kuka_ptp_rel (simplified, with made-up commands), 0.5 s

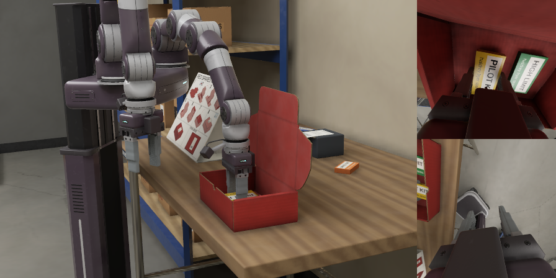R joints 55 16 39 116 0 9 -31, 217 -415 162, 0 0 -100, -42 -91 0, 55. L joints -51 78 11 49 0 42 86, 387 -215 28, -1 1 -100, 57 -82 -1, 54. Torso joints 811. Base. Camera 717 -1515 494, -29 93 -23, 96 29 -3

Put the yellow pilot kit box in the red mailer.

R: PTP_REL {A1 -0.04, A2 0.00, A3 -0.01, A4 -0.01, A5 -0.06, A6 0.02, A7 0.10}
L: PTP_REL {A1 0.09, A2 0.97, A3 -0.10, A4 -0.68, A5 0.02, A6 -0.19, A7 -0.10}
L: GRIP(45.8)
